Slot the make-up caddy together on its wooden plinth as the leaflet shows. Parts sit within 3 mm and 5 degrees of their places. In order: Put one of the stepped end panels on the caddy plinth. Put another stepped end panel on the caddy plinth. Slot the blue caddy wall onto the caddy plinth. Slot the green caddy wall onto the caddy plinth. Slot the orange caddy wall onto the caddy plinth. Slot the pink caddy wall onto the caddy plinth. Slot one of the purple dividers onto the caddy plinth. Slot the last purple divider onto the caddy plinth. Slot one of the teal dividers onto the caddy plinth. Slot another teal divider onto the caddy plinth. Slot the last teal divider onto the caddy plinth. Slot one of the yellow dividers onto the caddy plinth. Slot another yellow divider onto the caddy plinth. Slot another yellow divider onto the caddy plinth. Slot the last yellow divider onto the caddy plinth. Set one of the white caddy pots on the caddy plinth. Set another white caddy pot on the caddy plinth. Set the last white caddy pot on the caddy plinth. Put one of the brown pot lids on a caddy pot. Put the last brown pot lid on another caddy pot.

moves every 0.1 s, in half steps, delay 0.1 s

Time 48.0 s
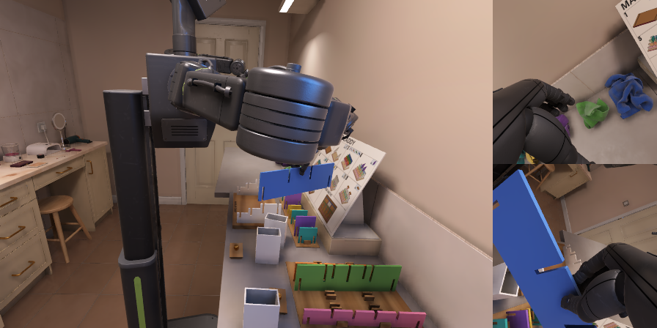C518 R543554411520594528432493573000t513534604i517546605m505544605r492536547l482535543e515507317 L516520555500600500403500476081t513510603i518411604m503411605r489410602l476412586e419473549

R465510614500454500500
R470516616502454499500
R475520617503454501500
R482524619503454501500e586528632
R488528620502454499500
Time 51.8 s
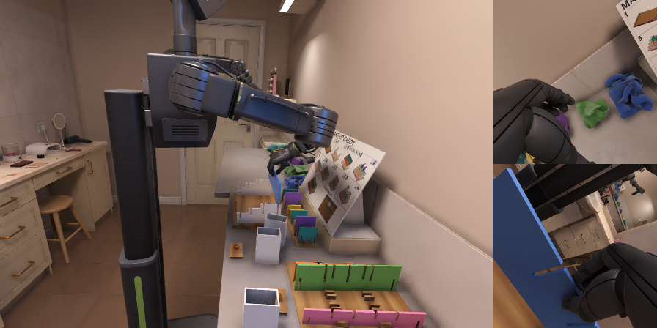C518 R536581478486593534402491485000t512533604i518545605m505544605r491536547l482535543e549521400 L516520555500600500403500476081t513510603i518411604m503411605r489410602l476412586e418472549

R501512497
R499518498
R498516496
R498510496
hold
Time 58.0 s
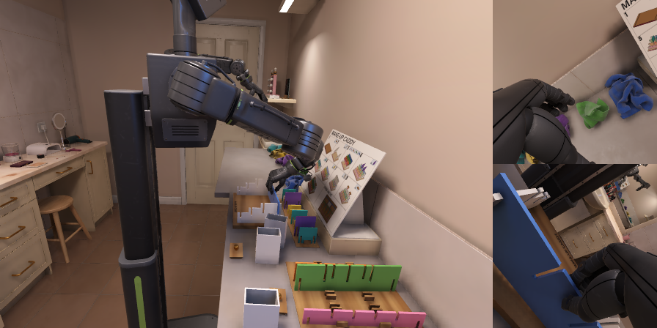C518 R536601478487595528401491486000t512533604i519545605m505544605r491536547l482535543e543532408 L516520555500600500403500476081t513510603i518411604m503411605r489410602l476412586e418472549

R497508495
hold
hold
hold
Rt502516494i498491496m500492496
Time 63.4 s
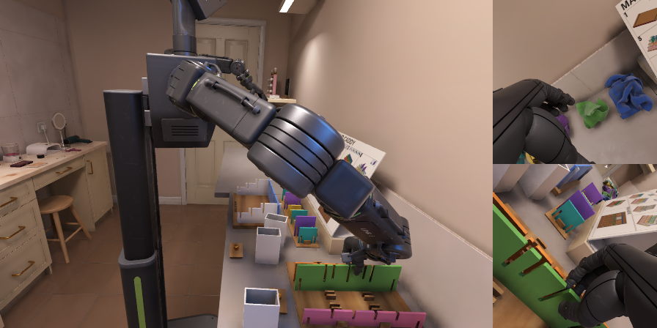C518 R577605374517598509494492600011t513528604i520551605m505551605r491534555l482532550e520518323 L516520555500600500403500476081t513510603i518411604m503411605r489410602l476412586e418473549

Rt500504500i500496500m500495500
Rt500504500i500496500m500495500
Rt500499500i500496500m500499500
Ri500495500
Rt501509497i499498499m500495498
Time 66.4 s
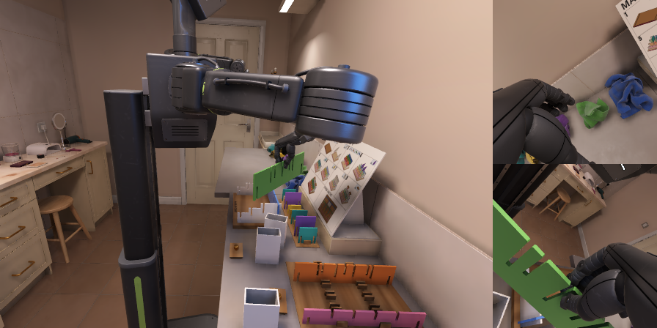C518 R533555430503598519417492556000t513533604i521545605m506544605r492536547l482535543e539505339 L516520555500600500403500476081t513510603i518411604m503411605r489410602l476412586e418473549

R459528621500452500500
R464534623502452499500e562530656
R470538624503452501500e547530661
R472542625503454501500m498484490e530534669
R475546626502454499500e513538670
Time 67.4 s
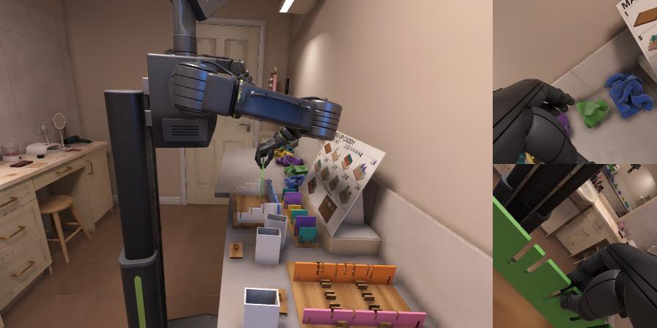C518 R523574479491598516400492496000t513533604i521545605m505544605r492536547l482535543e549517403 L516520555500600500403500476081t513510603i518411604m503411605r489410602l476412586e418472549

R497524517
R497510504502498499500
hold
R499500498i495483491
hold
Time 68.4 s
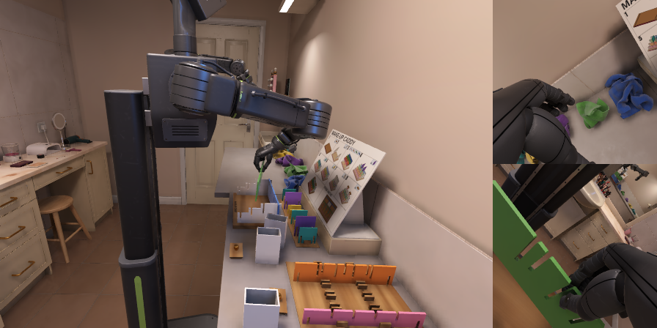C518 R523579481492598515401493492000t514533604i519546605m505543605r492536547l482535543e547518408 L516520555500600500403500476081t513510603i518411604m503411605r489410602l476412586e418472549

R496514497492490497500e487518524
R497510499494494496500e489520518
R496506497496496497500t504532482m499486491
R498502496
hold
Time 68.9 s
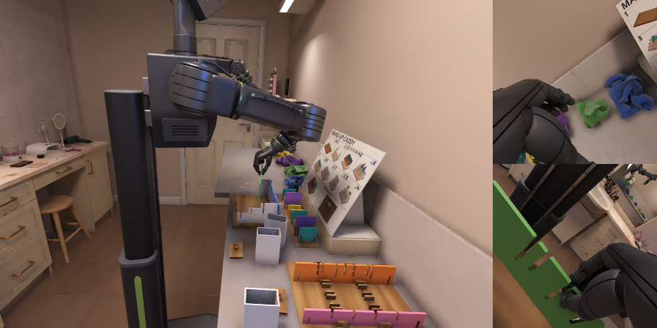C518 R523581481493599510401494486000t514533604i519546605m505543605r492536547l482535543e545520412 L516520555500600500403500476081t513510603i518411604m503411605r489410602l476412586e418472549

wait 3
Rt503531482m499486492
hold
R497498495
hold
hold
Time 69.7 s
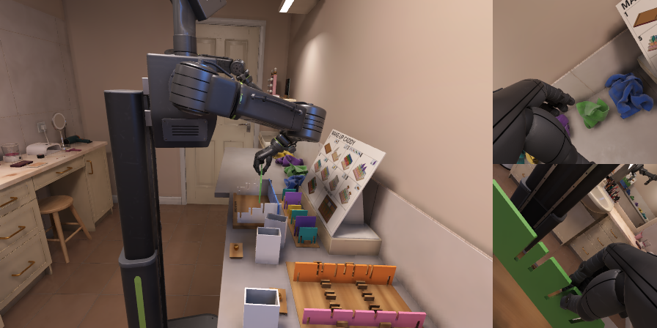C518 R523581481493599509401495486000t513533604i519546605m504543605r492536547l482535543e545521412 L516520555500600500403500476081t513510603i518411604m503411605r489410602l476412586e418472549

hold
hold
R498498496500496500500
R498498496499492498500t502531483m499486491
R498498496499488498500
R496498497498484496500e494484525
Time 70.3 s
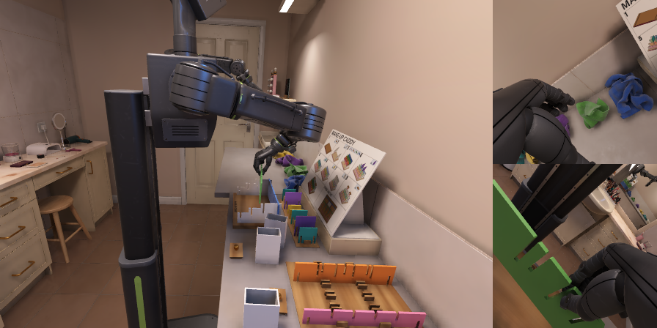C518 R523582481493599509401495484000t513533604i519546605m505543605r492536547l482535543e545521412 L516520555500600500403500476081t513510603i518411604m503411605r489410602l476412586e418472549

R497498499498484496500
R497498499498488496500e495478522
R498498496
hold
R498498496500498500500i497484492m498487492
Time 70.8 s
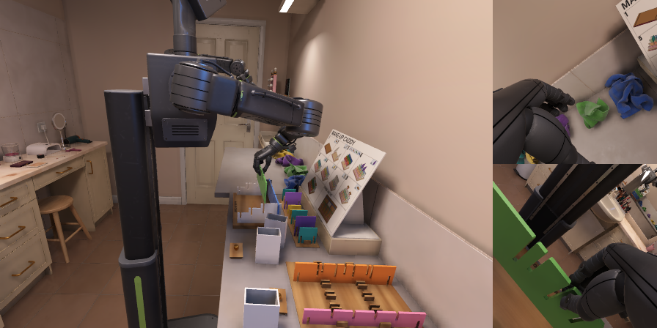C518 R522581481495600507403497475000t513533604i519546605m506543605r492536547l482535543e544517416 L516520555500600500403500476081t513510603i518411604m503411605r489410602l476412586e418472549

R498498496
hold
Ri494486493m499483490
R498498496500502500500
R498498496500504500500
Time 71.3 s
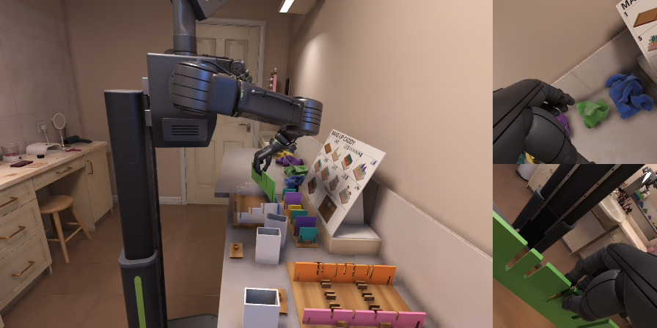C518 R522581481494600507403496474000t511533604i523543604m504545606r492536547l482535543e544517416 L516520555500600500403500476081t513510603i518411604m503411605r489410602l476412586e418472549

R498498496501506502500
R498498496501508502500
R498500496501508502500
R497500499501508502500t506531482i493487493m498482488
R497500499503508501500e501512493
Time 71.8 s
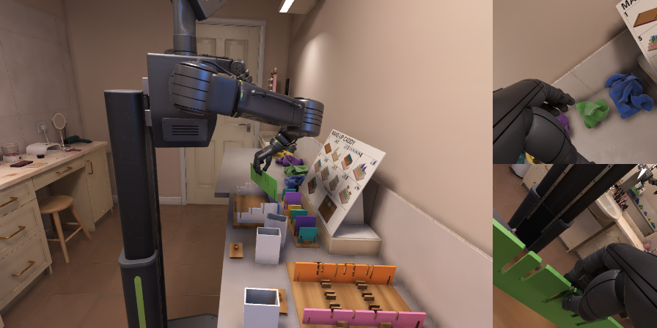C518 R523582481494600508402495479000t511533604i523543604m506546606r492536547l482535543e545518415 L516520555500600500403500476081t513510603i518411604m503411605r489410602l476412586e418472549

R497498499503508501500
R498498496502510499500e501516488
R498500496500510500500
R498500496501508502500m499484490
R498500496501508502500
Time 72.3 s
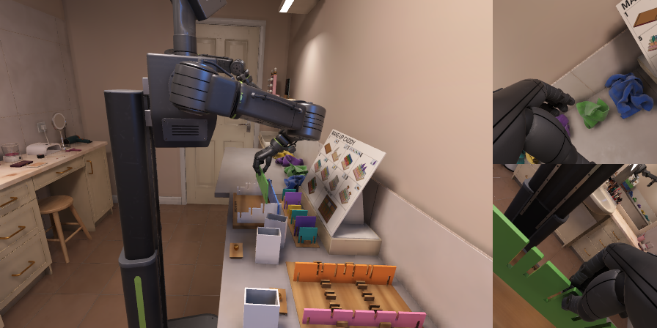C518 R522582481494599509401495485000t512533604i517545605m505544605r492536547l482535543e545520412 L516520555500600500403500476081t513510603i518411604m503411605r489410602l476412586e418472549

R498498496501508502500
R498498496503508501500
R498502496503508501500
R498506496500508500500
R498510496500506500500
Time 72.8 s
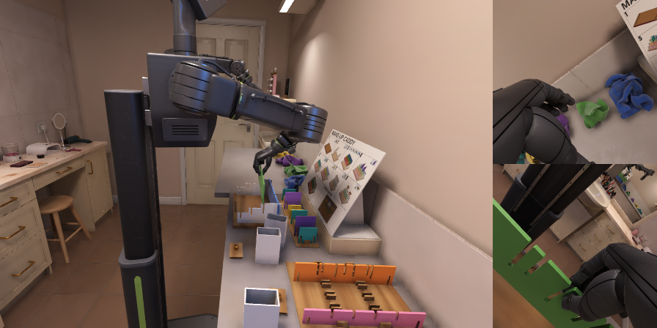C518 R523582481493599510401494491000t512533604i517545605m504544605r492536547l482535543e546521410 L516520555500600500403500476081t513510603i518411604m503411605r489410602l476412586e418472549

R498514496
R498512496
R499512498
hold
hold
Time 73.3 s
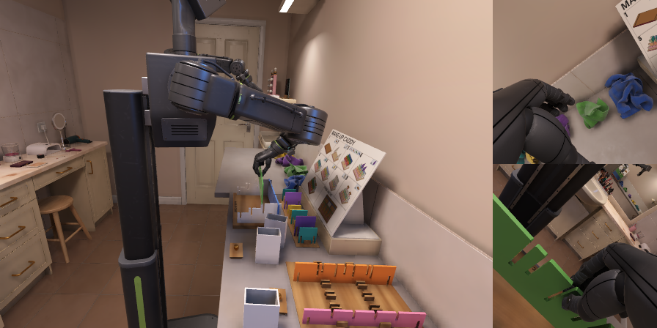C518 R522583481493599511400494493000t512534604i517545605m504544605r492536547l482535543e546522410 L516520555500600500403500476081t513510603i518411604m503411605r489410602l476412586e418472549

hold
R501508497501496502500t505530483
R500504496499492503500
R500502496499492503500
R500500496499492503500
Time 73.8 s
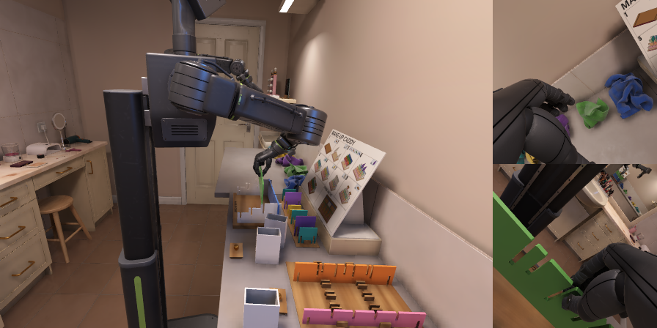C518 R523583481492599511401493492000t512534604i517545605m504544605r492536547l482535543e545522410 L516520555500600500403500476081t513510603i518411604m503411605r489410602l476412586e419472549

R500500496
R500500496501496502500
hold
hold
Rt503530483
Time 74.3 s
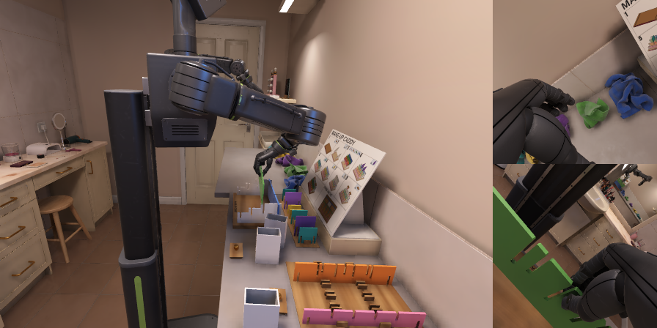C518 R523583481490599510401492488000t512534604i517546605m504544605r492536547l482535543e545523411 L516520555500600500403500476081t513510603i518411604m503411605r489410602l476412586e418472549

hold
R496498497499498498500
R496496497501494497500
R496494497501492497500
R496490497501490497500
hold
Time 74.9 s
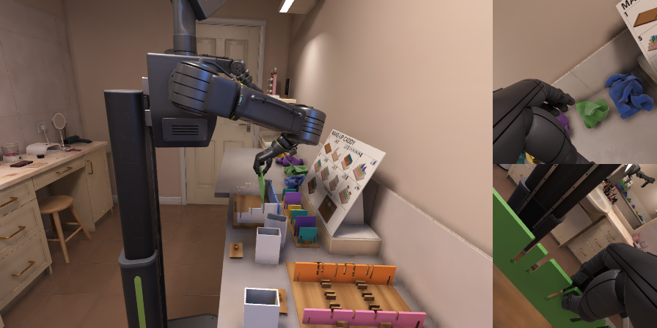C518 R523583480491599510401493485000t512534604i517546605m504544605r492536547l482535543e545522412 L516520555500600500403500476081t513510603i518411604m503411605r489410602l476412586e418472549

hold
hold
hold
R499498498497500499500
R499500498495500498500
R499502498493500499500e495494518
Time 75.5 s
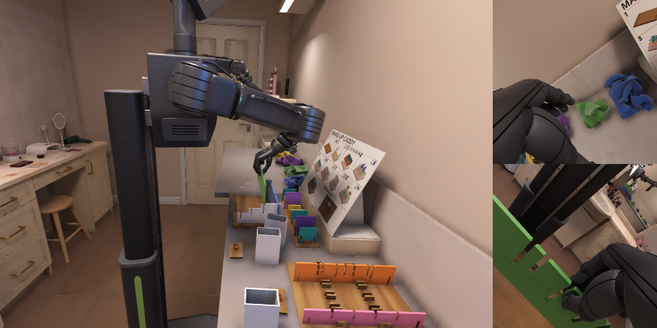C518 R523582481492599509402493483000t512534604i517546605m504544605r492536547l482535543e545522412 L516520555500600500403500476081t513510603i518411604m503411605r489410602l476412586e418472549

R496508497e496494515
R498512496496500500500t502530484
R498516496
hold
R498506496
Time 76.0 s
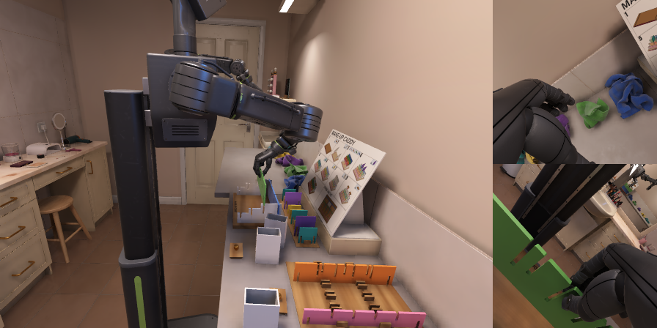C518 R523584481492600506402493483000t512533604i517546605m504544605r492536547l482535543e544521414 L516520555500600500403500476081t513510603i518411604m503411605r489410602l476412586e418472549

hold
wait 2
R498502496
R498508496
R498512496502500499500
R498514496
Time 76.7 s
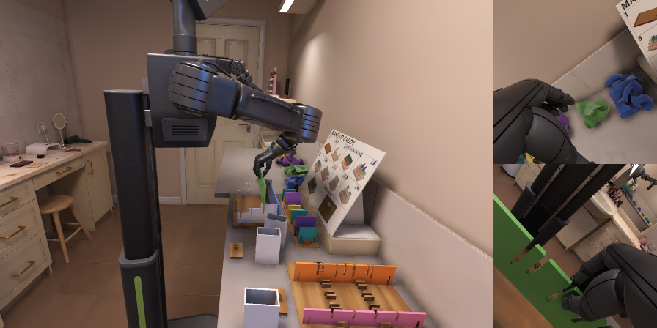C518 R523586480492600506402493483000t511533604i517546605m504544605r492536547l482535543e544522415 L516520555500600500403500476081t513510603i518411604m503411605r489410602l476412586e418472549

R498516496
R498516496
R498516496
R498516496
R497516495
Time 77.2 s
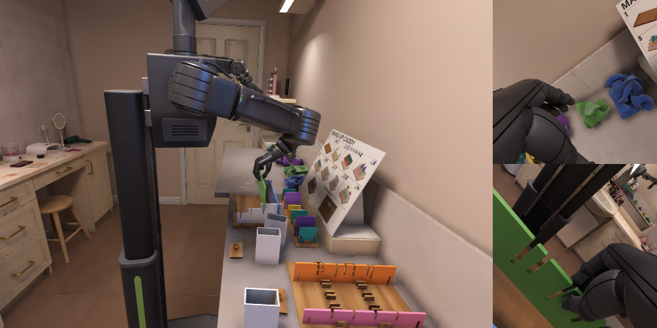C518 R523588480492600506402493483000t511533604i517546605m504544605r492536547l482535543e543523415 L516520555500600500403500476081t513510603i518411604m503411605r489410602l476412586e418472549

R497516495
R499514494
R499514494
R500514496t501530484
R498514496
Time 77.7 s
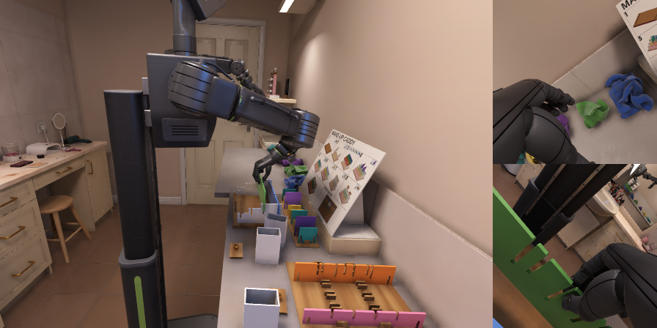C518 R523592480492600506402493483000t511533604i517546605m504544605r492536547l482535543e542526415 L516520555500600500403500476081t513510603i518411604m503411605r489410602l476412586e418472549

R498516496
R498516496
R497518499
R497516499
R499492498
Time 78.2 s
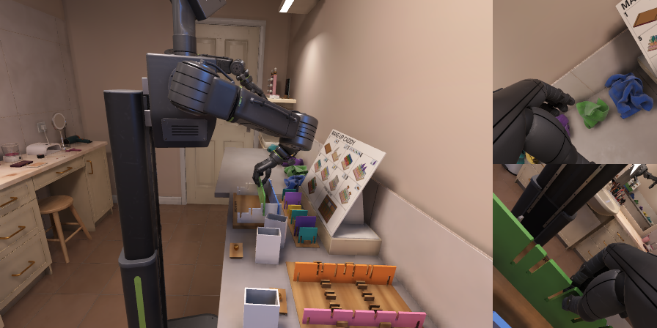C518 R523595480492600506402493483000t511533604i517546605m504544605r492536547l482535543e541528415 L516520555500600500403500476081t513510603i518411604m503411605r489410602l476412586e418472549

hold
hold
hold
R497496499
hold
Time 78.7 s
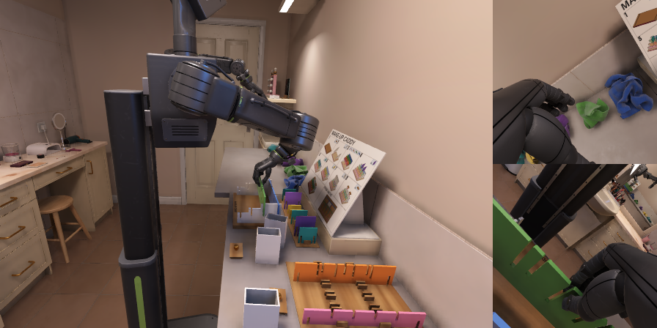C518 R523594479492600506402493483000t511533604i517546605m504544605r492536547l482535543e542527415 L516520555500600500403500476081t513510603i518411604m503411605r489410602l476412586e418472549

hold
R497500499497500499500
R496504500
R496508502495500498500
R496510502
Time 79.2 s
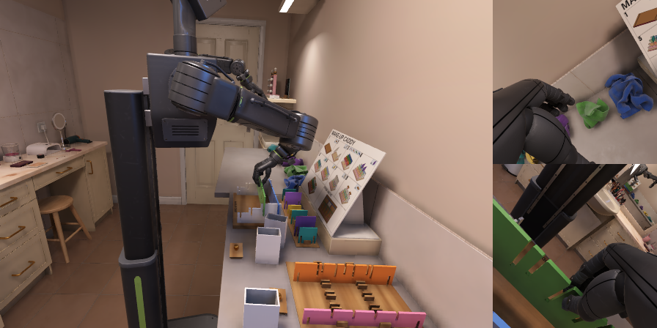C518 R523594480493600505402494483000t511533604i517546605m504544605r492536547l482535543e541527416 L516520555500600500403500476081t513510603i518411604m503411605r489410602l476412586e418472549

R499498498500500500500
R497498499500500500500
hold
hold
hold
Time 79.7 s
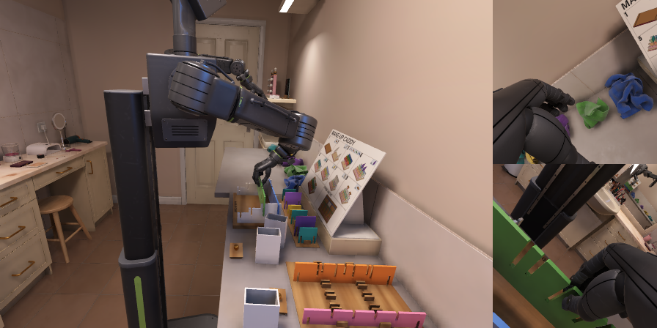C518 R523594480493600504402494483000t511533604i517546605m504544605r492536547l482535543e541527416 L516520555500600500403500476081t513510603i518411604m503411605r489410602l476412586e418473549

hold
R498498501
R498498501498500501500
hold
R497496499500500500500
hold
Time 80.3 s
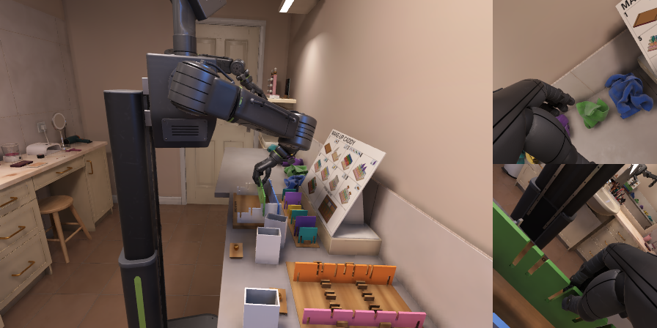C518 R523594480493600503402493483000t511533604i517546605m504544605r492536547l482535543e541527416 L516520555500600500403500476081t513510603i518411604m503411605r489410602l476412586e418472549

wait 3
R499498498
R499500498498500501500
R497504499e496498511
R498508501t500530483i499484492m500485491e494498516
R498512501497500499500e492500517
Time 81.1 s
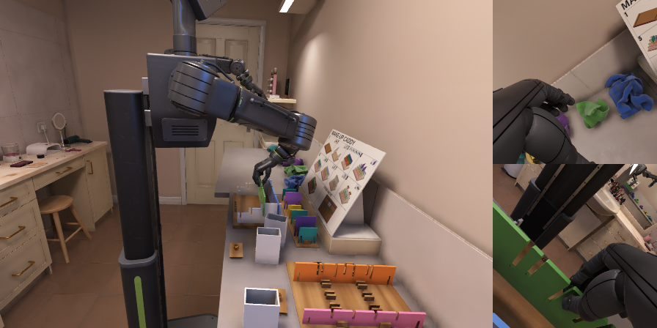C518 R523594480492600503402493484000t511533604i517546605m504544605r492536547l482535543e541527417 L516520555500600500403500476081t513510603i518411604m503411605r489410602l476412586e418472549

R499498498500500500500t500530484i498485493e499500503
R499496498500500500500i497487494m500485492e501498502
R499496498500500500500i496490496
hold
Rt501529484i497486493m499483490
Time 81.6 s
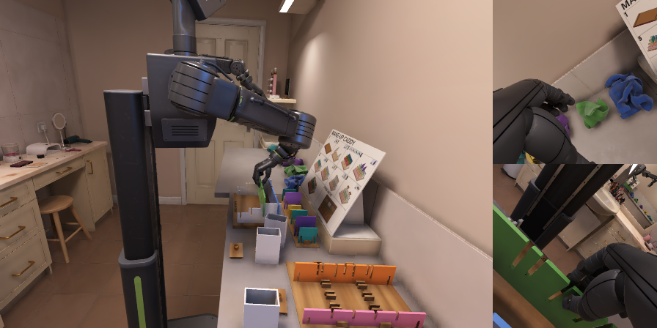C518 R523594480492600502402493484000t511534604i520547605m505545605r492536547l482535543e541526417 L516520555500600500403500476081t513510603i518411604m503411605r489410602l476412586e418473549

hold
R497498499i496488494
R496498497498500501500i495492497
R498496496
R498496496500500500500i495489496
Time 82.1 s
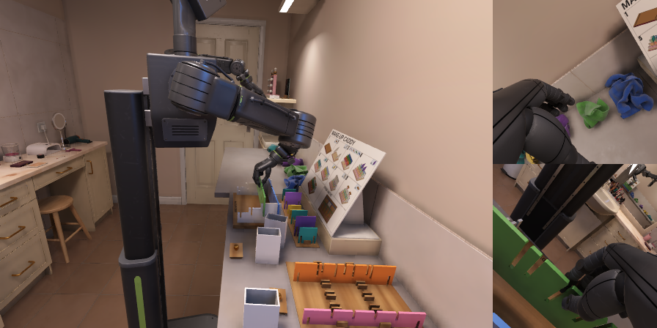C518 R523594480492600502402493484000t511534604i523546605m505544605r492536547l482535543e541526417 L516520555500600500403500476081t513510603i518411604m503411605r489410602l476412586e418472549

R498496496t501529484i496487494
hold
hold
Rt502530484i495489495
hold
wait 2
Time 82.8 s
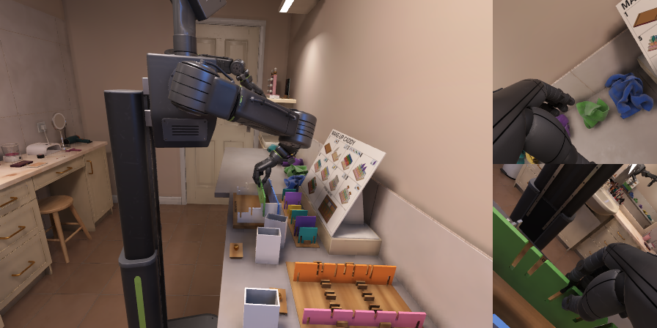C518 R523594480492600502402493484000t511534604i522546605m505544605r492536547l482535543e541526417 L516520555500600500403500476081t513510603i518411604m503411605r489410602l476412586e418472549

R496500497497500499500t503530484i495487494
R496504497
R497508499495500498500e491498519
R498510501493500499500e489496523
R498514501e489498523
R499496498500500500500e499500503
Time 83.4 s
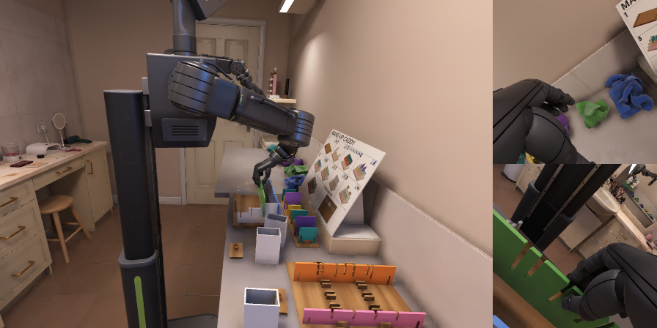C518 R522594480493600498402492484000t511533604i521546605m505544605r492536547l482535543e540525420 L516520555500600500403500476081t513510603i518411604m503411605r489410602l476412586e418473549

R499496498e501500497
Rt504530484i496486493
hold
hold
Ri493490495
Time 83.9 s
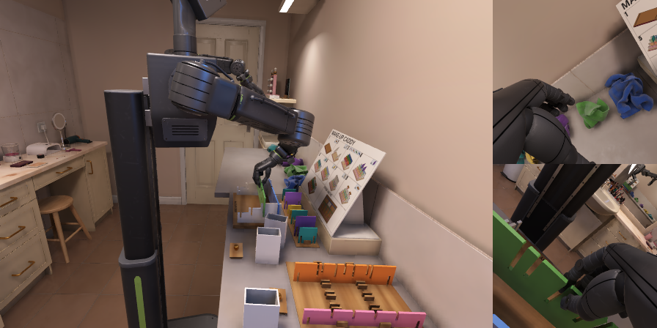C518 R523594480492600499401492485000t513533604i524544604m505544605r492536547l482535543e540525419 L516520555500600500403500476081t513510603i518411604m503411605r489410602l476412586e418472549

R498496496497500499500
hold
R497496499i495485493
R496494497502500499500
Ri497484492
